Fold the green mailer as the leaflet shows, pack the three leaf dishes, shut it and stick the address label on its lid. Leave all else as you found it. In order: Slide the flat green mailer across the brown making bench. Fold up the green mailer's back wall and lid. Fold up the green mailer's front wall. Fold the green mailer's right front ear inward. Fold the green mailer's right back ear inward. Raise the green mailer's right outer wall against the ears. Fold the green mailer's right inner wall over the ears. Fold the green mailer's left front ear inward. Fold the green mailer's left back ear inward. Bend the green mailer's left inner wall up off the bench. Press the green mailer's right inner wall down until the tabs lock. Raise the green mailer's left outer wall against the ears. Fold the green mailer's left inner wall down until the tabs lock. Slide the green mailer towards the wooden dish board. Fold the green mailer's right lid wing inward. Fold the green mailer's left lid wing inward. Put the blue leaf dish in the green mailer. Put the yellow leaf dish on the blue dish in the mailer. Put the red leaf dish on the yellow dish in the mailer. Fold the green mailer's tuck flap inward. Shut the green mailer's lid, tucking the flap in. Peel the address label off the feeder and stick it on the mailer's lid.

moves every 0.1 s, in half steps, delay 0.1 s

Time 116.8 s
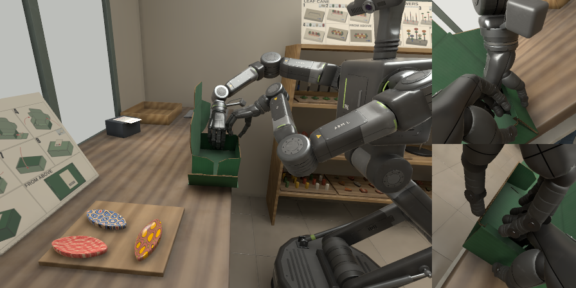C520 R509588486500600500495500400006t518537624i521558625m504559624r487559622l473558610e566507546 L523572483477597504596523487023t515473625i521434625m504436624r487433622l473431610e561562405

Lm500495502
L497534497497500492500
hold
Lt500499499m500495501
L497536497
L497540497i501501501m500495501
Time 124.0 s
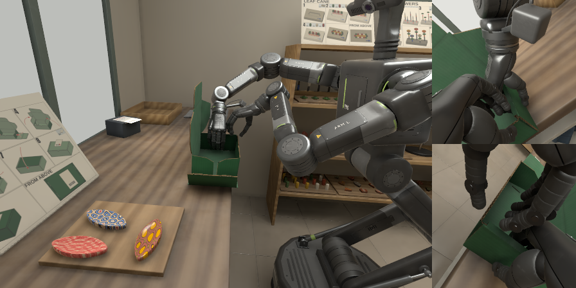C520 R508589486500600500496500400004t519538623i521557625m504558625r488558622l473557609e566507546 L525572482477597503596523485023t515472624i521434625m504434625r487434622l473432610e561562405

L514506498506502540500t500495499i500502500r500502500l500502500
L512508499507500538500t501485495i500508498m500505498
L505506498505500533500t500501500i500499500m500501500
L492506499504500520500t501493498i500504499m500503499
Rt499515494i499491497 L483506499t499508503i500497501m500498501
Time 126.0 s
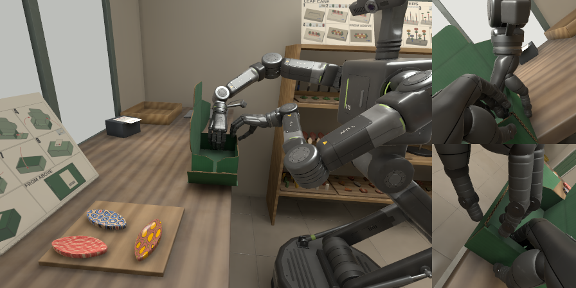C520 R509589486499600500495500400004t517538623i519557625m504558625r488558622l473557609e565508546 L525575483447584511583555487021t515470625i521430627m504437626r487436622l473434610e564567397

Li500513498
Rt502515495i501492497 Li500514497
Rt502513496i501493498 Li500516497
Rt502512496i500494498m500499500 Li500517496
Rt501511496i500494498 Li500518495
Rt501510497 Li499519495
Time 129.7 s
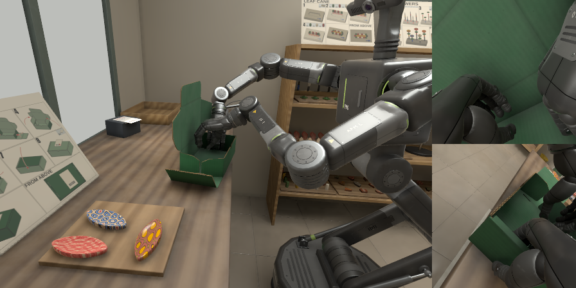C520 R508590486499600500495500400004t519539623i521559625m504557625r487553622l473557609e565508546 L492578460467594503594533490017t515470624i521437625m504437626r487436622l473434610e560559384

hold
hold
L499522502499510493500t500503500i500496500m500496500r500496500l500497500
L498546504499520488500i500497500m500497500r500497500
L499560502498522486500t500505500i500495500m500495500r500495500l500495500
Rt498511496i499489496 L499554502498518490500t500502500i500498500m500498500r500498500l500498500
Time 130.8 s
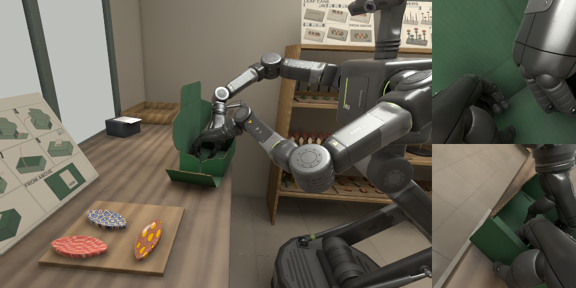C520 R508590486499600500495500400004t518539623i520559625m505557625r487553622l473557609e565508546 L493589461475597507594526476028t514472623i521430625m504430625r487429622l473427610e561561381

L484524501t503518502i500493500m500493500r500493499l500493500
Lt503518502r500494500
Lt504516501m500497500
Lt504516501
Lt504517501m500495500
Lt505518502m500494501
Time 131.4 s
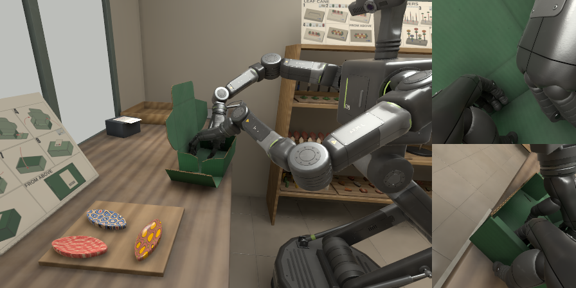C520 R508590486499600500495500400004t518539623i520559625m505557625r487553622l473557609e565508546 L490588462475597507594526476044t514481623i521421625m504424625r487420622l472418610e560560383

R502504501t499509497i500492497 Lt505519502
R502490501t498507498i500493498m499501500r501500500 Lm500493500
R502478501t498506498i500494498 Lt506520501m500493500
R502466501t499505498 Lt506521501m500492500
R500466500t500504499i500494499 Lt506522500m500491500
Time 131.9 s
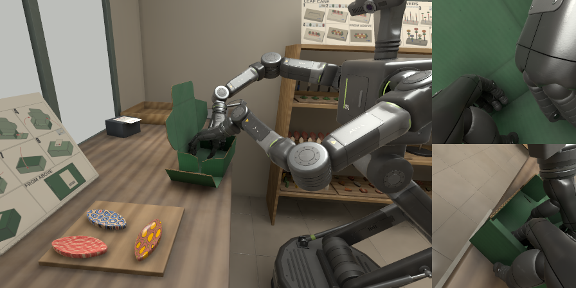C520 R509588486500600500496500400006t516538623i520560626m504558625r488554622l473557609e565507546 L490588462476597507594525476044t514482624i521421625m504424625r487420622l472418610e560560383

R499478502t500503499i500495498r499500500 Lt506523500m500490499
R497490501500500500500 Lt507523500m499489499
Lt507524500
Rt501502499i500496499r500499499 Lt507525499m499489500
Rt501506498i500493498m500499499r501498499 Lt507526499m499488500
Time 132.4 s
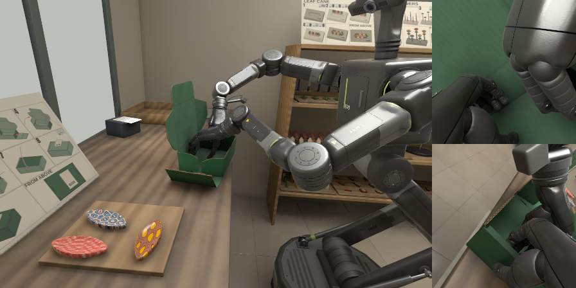C520 R509584486499600500495500400007t517537624i520560626m504558625r487554621l473557609e566504547 L490588462475597507593526476044t514481624i521421625m504423625r487420622l472418610e560560382

Rt502519492i500486495m501495498r501497499l500499500 Lt507527499
Rt504533483i499478490m501492496r501496498 Lt504520500i500501500m500492500
R499506502t505538477i499475488m501491496r501495498l500498499 Lt502504501i500504500m500498500
R499512502 Lt501495500i500507500m500501500
R498518499m500491496 Lt502491499i500506499m500502500
R500526500t504536478i500475488 Lt502494500i500502500m500501500
R502532501 Lt502508501i500494500m500497500
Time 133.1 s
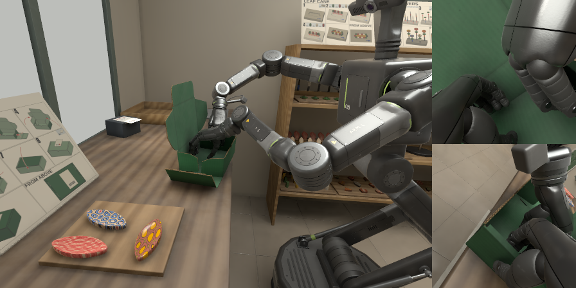C520 R509584486499600500495500400002t518540623i521559625m505556624r488553621l473555608e566505547 L491588462476597507594525476039t513479623i521427625m504424625r487420622l472418610e560560383

R502538501i499477489r500496498 Lt502512502
Lt503514502
R502538501 Lt503515502
Lt504516502m500498501
Lt504518502m500497501
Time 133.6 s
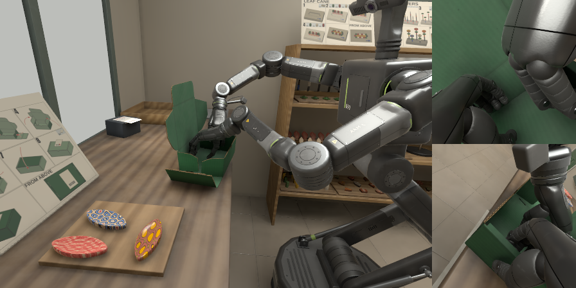C520 R508585486498600499495499400002t520540622i523558625m504556624r488553621l473555608e566506547 L491588462476597507594525476041t514478623i521421625m504423625r487420622l472418610e560560383

Lt504519501
R504538500508500497500 Lt504520501m500496500
R505540498520500496500 Lt505521501
R504542495530498496500e481490459 Lt505523501m499495500
R504544495535498496500e480494456 Lt505524501m499494500
R505544498530500496500e482504463 Lt505525501
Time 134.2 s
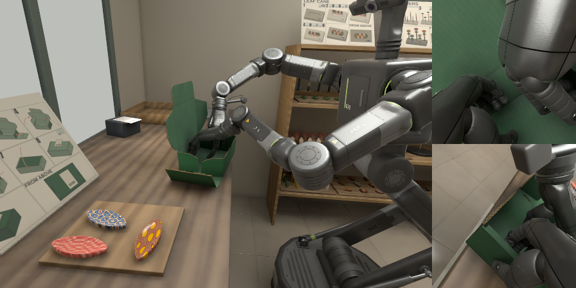C520 R508585485499599510495510401002t521539623i523557624m504554623r488551620l473555608e564503543 L490588462475597507593526476042t514479623i521421625m504423625r487420622l472418610e560560383

Lt505526501m499493500
R505540504 Lt505528500
Lt505529499m499492500
R506540507503498497500 Lt505530499
R506538507502498496500 Lt505531498
R505530509493498497500 Lt506532498m499491499
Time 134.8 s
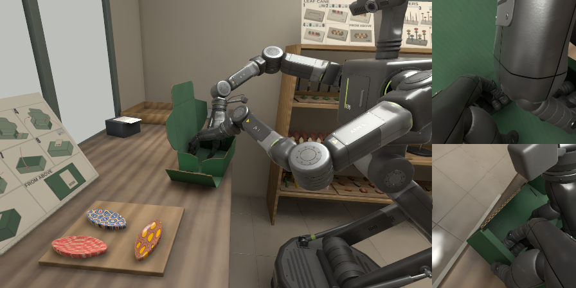C520 R508586485499598520495520402002t521537623i523556623m504553622r488550619l473555608e563501539 L490588462474596507593526476042t515480624i521421625m504423625r487420622l472418610e560560383

R505522509479498497500 Lt506533498m499490500
R506514511472498498500
R504510511471500500500t500530486i497485494m500496498 Lt506531498m499489500
R506510507481500498500t500511496i499494498m500498499r500499500 Lm499488500
Rt500498500i500499499m500499499r500499499
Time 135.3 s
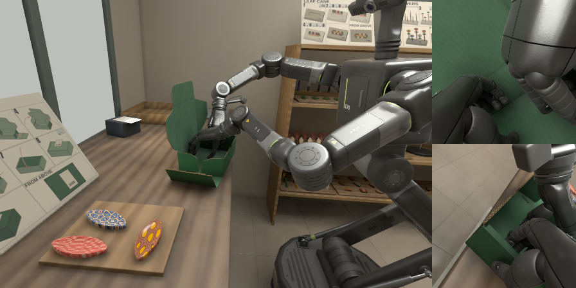C520 R508585486499600502495502400002t520539623i523557625m504555623r488551620l473555608e566506546 L490588462475596507593526476045t515482624i521421625m504424625r487420622l472418610e560560382

Rt500497500i501500499m500500499r500500499l500502500 Lt506528498m499487500
Rt500498500i501501499m500501499r500501499l500503500 Lt506526498
R503508503500500500500t500498500i500501500m500502500r500502500l500503500 Lt506523498m499486499
Rt500494500i500504500m500505501r500506500l500506500 Lt507521498
Rt497494501i499506501m501508502r500512501l499508501 Lt508519499
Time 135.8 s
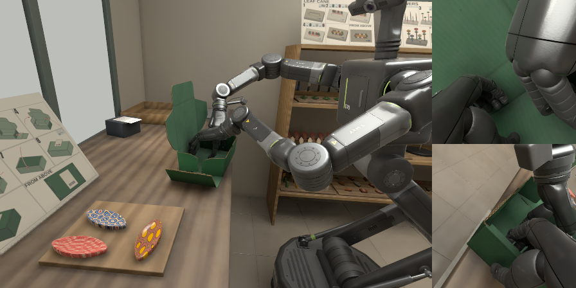C520 R509586486499600500495500400009t520534623i524560624m503557622r488553620l473558608e566508548 L490588462474596507593526476047t516483622i521421625m504422625r487420622l472418610e561560382

Rt496496501i499507501r500510502 Lt507516500m499487500
Ri498504501m500504502l500504501 Lt507514500
Rt498500500i498499500 Lt505514500m498488501
Ri499497500r500501500l500501500
Rt499500500 Lt503513501
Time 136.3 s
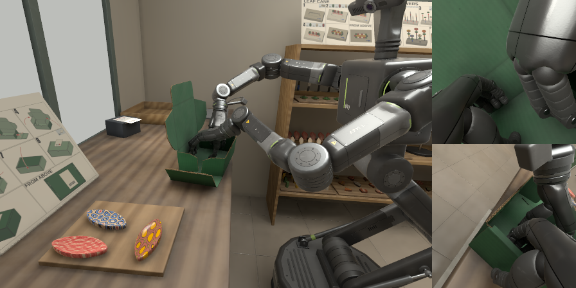C520 R509586486499600500495500400021t516529624i521566625m504565625r488564622l473566609e567508548 L490589462474596507593527476049t519484620i521421625m504419624r487420622l472418610e561561382

Lt502513501m499490501
hold
Lt501512501m499491502
R496504500
Lt500512501
Lt499511501m500492501
R498502499 L497524497m500493501
Lt498511502m501493501
Lm501494500
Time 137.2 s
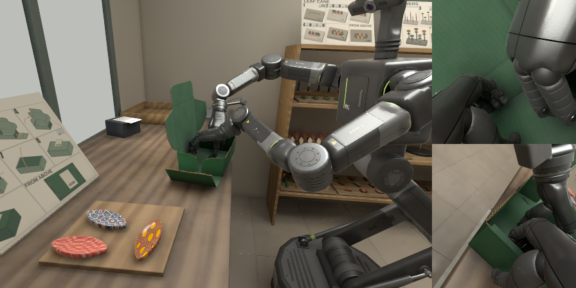C520 R509587486499600500495500400020t515529624i521564625m504564625r488565621l472567609e566509548 L490589462475596507593526476049t518484620i521421625m503419626r487420622l472418610e561561382

R497502501500506500500m500499500r500498500l500498500 Lt497510501
R493504501500518500500t500505499i500498499m500498499 Lt497510501
R490504502500530500500t500501500i500499500m500498500l500498500 Lt496509501m501494500
R490504502500534500500i500501500m500499500r500497500l500498500 Lm501494500
R492504503500528500500t500503500i500499500m500499500r500498500 Lt495507502
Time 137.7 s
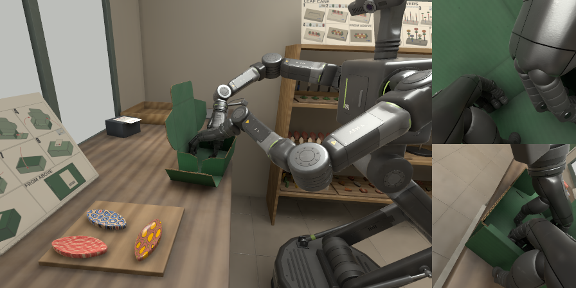C520 R507587486499600501482500402016t515531624i521563625m504563625r488563621l472564609e567508549 L490589462475597507594526476049t518484620i521421625m504420626r487420622l472418610e561561383

R495502502500516500500t500502500i500497500m500498500 Lm501495501
Ri500499500m500499500 Lt495506502
Rt500505498i500497499m500497499
Rt500507498r500495500l500495500 Lt494505501m501496500
Rt500507498i500497499 Lt494504502m501497500
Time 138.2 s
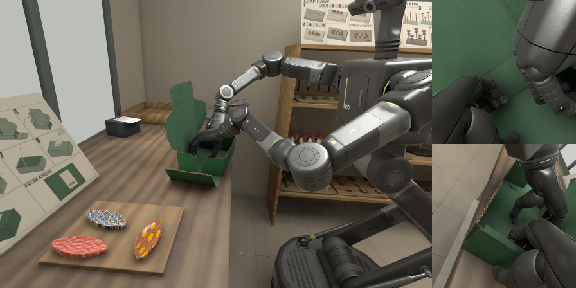C520 R507588487499600501473500404010t515535623i521561624m504561625r488561621l472563609e568505549 L491589462476597507594525476048t518483620i521421625m504419626r487420622l472418610e561560383

Rr500499500
Rm500498500r500498499l500499500 Lt494503502
hold
Lt494504502m500498499
Rt501504499i499498500l501499500
Lt494505503
Lm500498500
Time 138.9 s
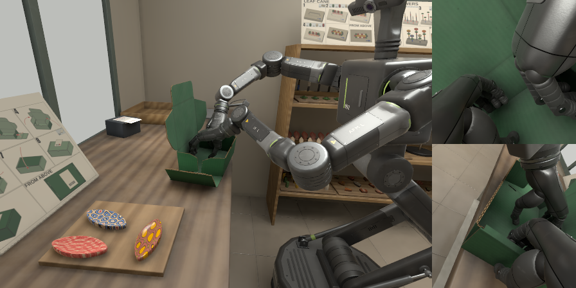C520 R507588487499600501473500404007t515537623i521559624m504560625r487560622l472560610e568505549 L491589463477597507594525476046t516482621i521421625m504419625r487420622l472418610e560560383

Rt500505499m500497499 L497520492t496502503i500502501m500501501r500503500l500501500
Rl500498499 L507496490t499497501i500503500m500501500l500503500
Ri500498500 L517466488497500501500t500484498i500510499m500505499r500505500l500505500e494486484
Ri500497499l500499500 L530436492497504501500t501469491i499518496m500510498l500505500e489474480
Rt501506498 L542414499498508499500t503465487i499520495m500512498r500505500l500505500e483466484
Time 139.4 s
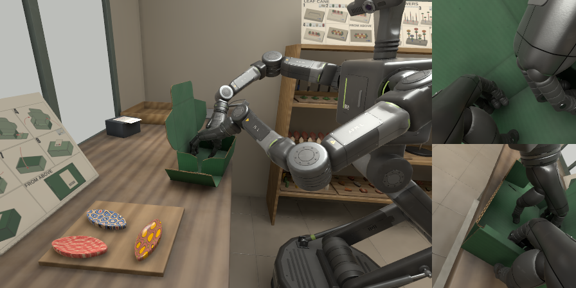C520 R506588487500600501473500404006t515537623i520558624m504559625r487559622l472559609e568505549 L492587461477597506594523476038t516476623i521426625m504421625r487424622l472421610e560560382

L551416503498510495500t503474489i500516495m500512498r500505500l500505500
Ri500498500l500499500 L552424511497510492500t498522508i501492503m500499502r500505500l500502500
L562444528498508495500t498523509i501493503m500496502l500503500
Rt500506498 L573462548t498523508m500499502r500503500l500503500
L581480563i500498501
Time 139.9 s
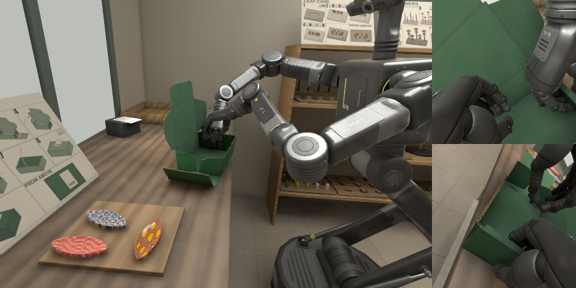C520 R506588487499600501473500404006t516537623i520558625m503559625r487559622l472558610e568505550 L503569463481598506593520469017t516465622i521435624m504430625r487431622l472427610e556553381

Ri500497499 L581490568t500503501i500500501m500502500l500502500
L575510563m500502500e499510555
L562526552
L539524531
hold
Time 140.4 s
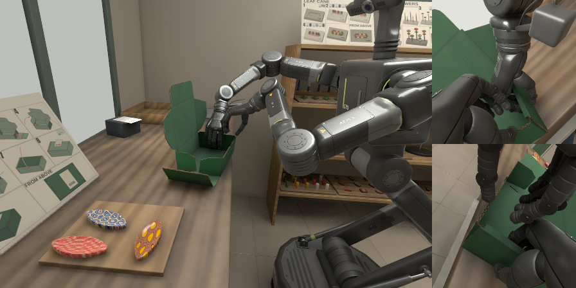C520 R506588487499600501473500404006t515537623i521558625m503559625r487559622l472558610e568505549 L520569478481598506593520469025t515473624i521434626m504433625r487433622l473430610e556555393

hold
hold
L501510498501504498500
L500520496500506500500
L500528496500506500500
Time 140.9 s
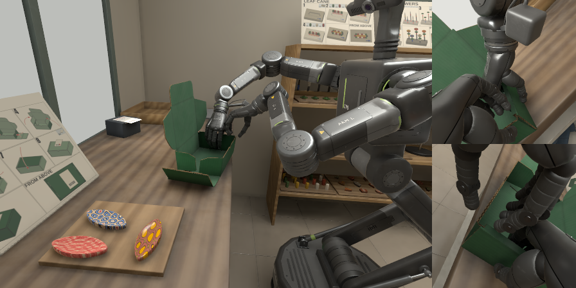C520 R506588487499600501473500404006t515537623i521558625m503559625r487559621l472558610e568505549 L522572479481598506593520468024t515473624i521434626m504434625r487433622l473431610e557556394

L502528496
L502536496
L503542497
L503542497
Li500499501
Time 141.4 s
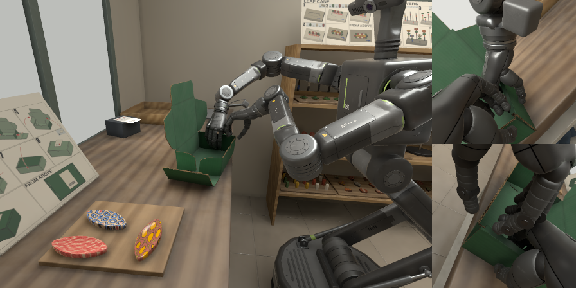C520 R507588487499600501473501404006t515537623i521558625m503559625r487559622l472558610e568506549 L522573480478597509591524466024t515473624i521434625m504434625r487433622l473431610e558558392

Rr500499500l499499500 L502540496i500499501
hold
hold
Rl500498500 L496500489i500499502
L490464478492498490500t500502500i500497502m500498500r500499500l500499500e483470499
L472452450492496488500e482462477
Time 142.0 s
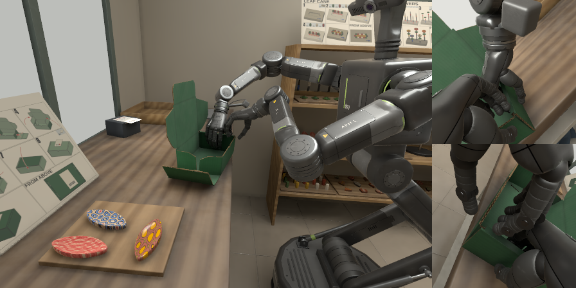C520 R507588487499600501473500404006t514537623i521558625m503559625r487559622l471558610e568506549 L523573479479597509591523466025t515473624i521433625m504434625r487433622l473431610e558558392

Rt501507498l500499499 L459454422496494489500t500502500i500498500m500498500r500498500l500498500e488464449
L451476401496492489500t500502500i500499499m500498500r500498500
Rm501498500 L444484396496490489500i500499499r500498500l500498500
Rl501499500 L441488398497488488500t500502500m500498500r500498500l500498500
L437492401497486488500t500502500i500498500m500498500r500498500l500497500
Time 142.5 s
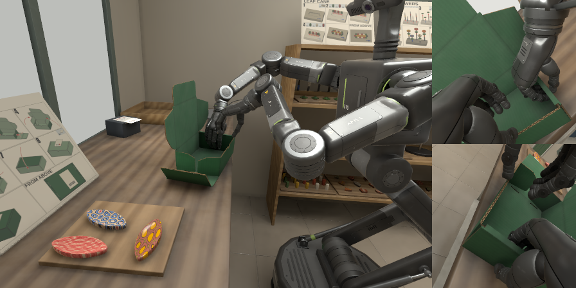C520 R506588487500600501473501404006t515537623i521558625m504558625r487558622l471557609e568505549 L513566462487599504594514470030t515476624i521431625m504431625r487430622l473428610e556552381

L435496402497486488500t500502500i500498500r500498500
L434498404496486489500t500502500i500498500m500498500r500498500l500498500
L434500404497486488500t500502500i500498500m500498500r500498500
L436506405497486488500e505478465
L438522410e509486465
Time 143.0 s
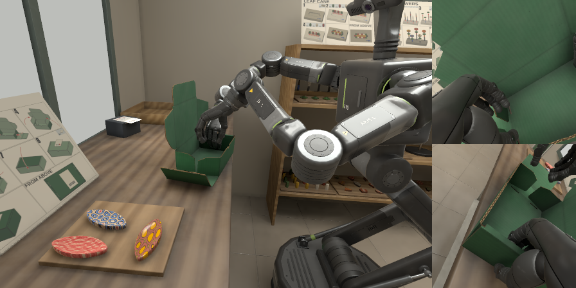C520 R506588487500600501473500404006t515537623i521558625m504558625r487558622l472557610e568505550 L497565439497600501598503481036t515478624i521428625m504428625r487427622l473425610e557548369

L442534419499494497500
L465530447
L485514476
L499500497
hold
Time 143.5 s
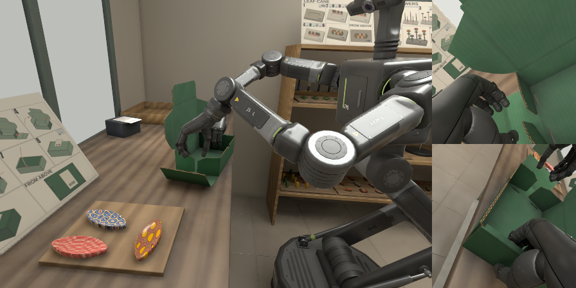C520 R506588487500600501473501404006t515537623i521558625m504558625r487558622l472557610e568505550 L486571423501600500599499485037t515479624i521427625m504427625r487426622l473425610e560547363

Rt501507498i500496498
hold
hold
L503498503
hold
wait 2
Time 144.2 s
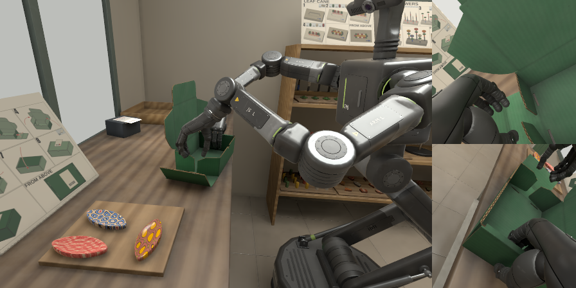C520 R506588487499600501473501404006t515538623i521558624m504558626r487558622l472557610e568505549 L486571424501600500599499485037t515479624i521427625m504427625r487426622l473425610e560547364

Rt502511496i500494498m500496498r500499500 L497536501500508500500
Rt504523490i499487495m500493497r501497499l500498499 L494570504500512500500t500498500i500502500m500502500r500502500l500501500
Rt506536480i499480491m500489495r501495498l501498499 L501574522500506500500t500494500i500503500m500501500
R503498499t506537479i499479491m500489495r501495498 L513540543500494500500t501492498i500504499m500502499
R508498501500494500500 L537512554499482502500t500495499i500502500m500501500
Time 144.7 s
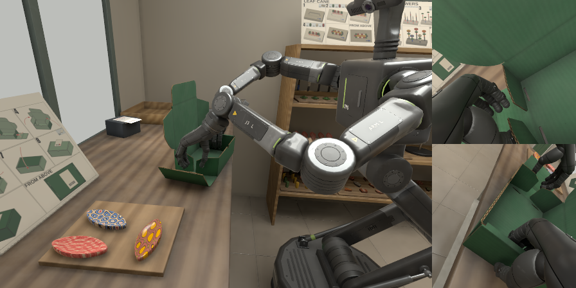C520 R506588486500600501473501404003t516539623i522558624m504557625r488557621l472556609e568505549 L486581426501600500598499481032t515476624i521429625m504428625r487428622l473426610e561551364

R516498503500490500500t505536479i498479490 L555502549499476502500t500503500i500498500m500499500r500499500l500499500
R523498504500484500500i500478489 L567500541500476500500t500511501i500493500m500495500r500495500l500495500
R523498502500484500500 L568498533500478500500t500508501i500497500m500498500r500498500l500498500
R523498502500482500500 L567498526500480500500t501512500i500492500m500494500r500494500l500494499e502514514
R522498501500482500500 L563496522500482500500t501507500i500496500m500498500r500498500l500498499e501512512
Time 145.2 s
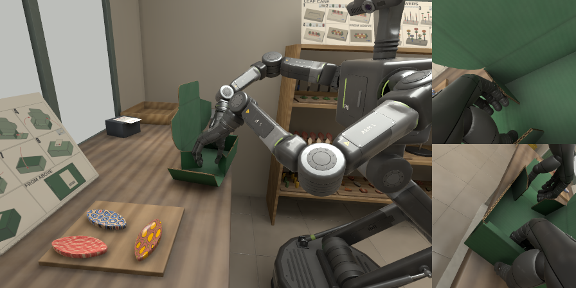C520 R510588487500600501483500401003t515540623i518558624m503557625r488557621l473556609e569506551 L499582436501600500600499499039t514480624i521426625m504426625r487425622l473423610e561556370

R522498501500484500500 L554498516498486499500t501512500i500490500m500493500r500493500l500493500e501510512
R518498499500488500500 L545498512498488499500t501507500i500495500m500498500r500497500l500498500e501510512
R512498499500492500500i502477489r500497499l499500500 L527498503t501512500i501490500m500493500r500493500l500494500
Rl500499500 L511496494500496500500t501505500i501496500m500498500r500498500l500499500
L501496487500496500500
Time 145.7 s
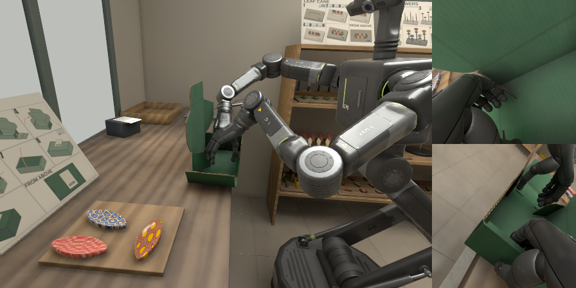C520 R514588487500600500494500400003t515540623i519558624m503557625r488557621l472556609e569507552 L509582439501600499600499509063t516493624i521414625m504418625r487417622l473414609e562558372

L499496484t500490500i500504500m500503500r500505500l500505500
R502498501 L499496484t500473497i499513499m500507499
L498494481500498500500t502459491i499521498m500510498
L499490478t503458485i499525496m500514497r500505500l500505500
L500484471t503472489i500520496m500513498
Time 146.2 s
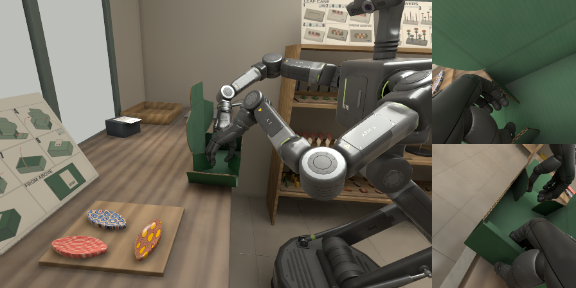C520 R514588487500600500494500400003t516540623i520558624m503557625r488557621l472555609e569507552 L508582435501600499599499511017t517461619i521430624m504426624r487421622l473419609e563558370

L498466460500502500500t500495499i500509498m500506500
L500446447500508500500t499508505i500502500m500500501
L516428437500512500500t498514506i500498500m500496501
L533428438500514500500t498523508i500491502m500493502r500499499l500499500
L531450457t498527507i500486503m500492502
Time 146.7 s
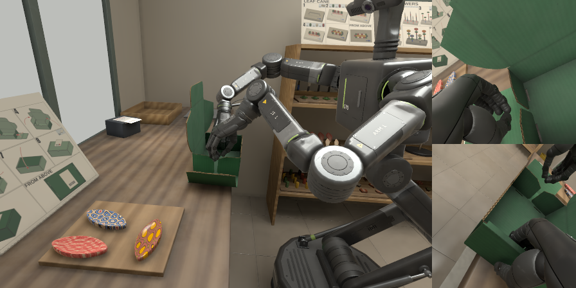C520 R514588487500600500494500400003t516540623i520558624m503557625r488557621l472555609e569507552 L509571424501600499600499506006t517457619i521439623m504433623r487425622l473423609e564554361

Lt499521504i500488502m500494501
L503494497
hold
Rt504535479m501489494l500499500
hold
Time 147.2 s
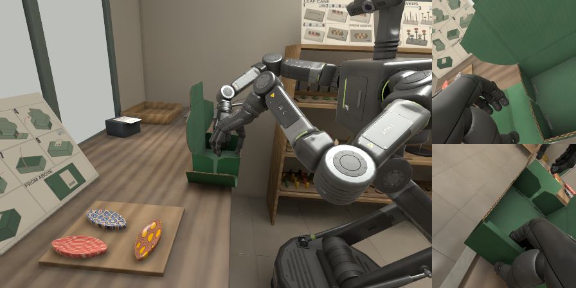C520 R514588487500600500494500400003t516540623i520558624m503557625r488557621l472555609e569507552 L512567420501600499600499504041t515481624i521425625m504425625r487424621l473423609e566552356

hold
R504496500
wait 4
Le502514510
Le505536527
L502498501e510554542
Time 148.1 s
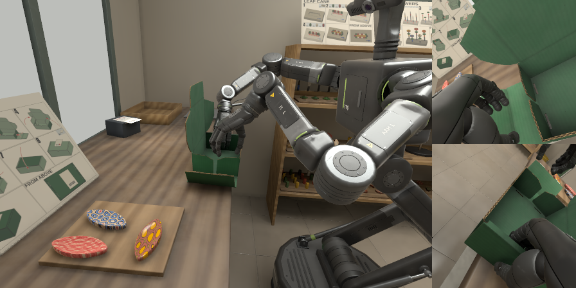C520 R514588487500600500494500400003t516540622i520558625m503557625r488556621l472555609e569507552 L512567420501600499600499504041t515481624i521425625m504425625r487424621l473423609e566552357

Le513560550
Le513558554
Le512546547
hold
hold
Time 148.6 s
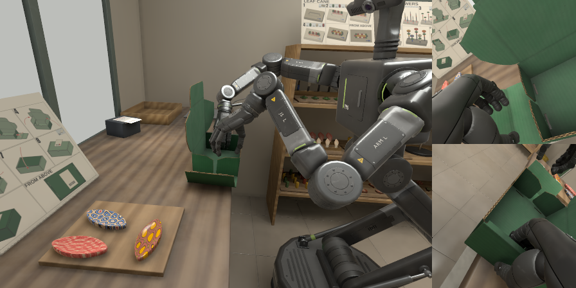C520 R514588487500600500494500400003t516540622i520558625m503557625r488556621l472555609e569507552 L512567420501600500600499504041t515481624i521425625m504425625r487424621l473423609e569565367

hold
Rt503535480m502489495r500498500l499499500
hold
Rt502527486i500482492m501492496r500499500
Rt500510497i500494498m500497499l501500500
Rt500499500i500501500m499500500r500500499l500501500
Rt500499500i499501500m499501500r500502499l500502500
